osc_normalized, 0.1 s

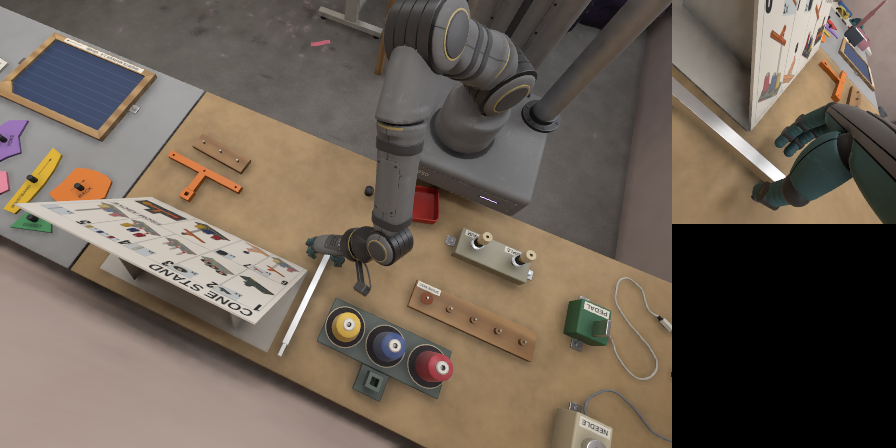R 436 -169 31, 7 0 -100, -1 -100 0, 41, tips 13 11 105, 18 65 106, 3 65 106. Base. Camera 620 -101 761, -35 -10 -93, -40 91 5

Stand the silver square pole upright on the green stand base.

[0.001, 0.001, -0.016, 0.000, 0.000, 0.000, 0.24, 0.001, -0.015, -0.003, 0.000, 0.007, -0.003, 0.000, 0.000, 0.000, 0.000, 0.000, 0.000]
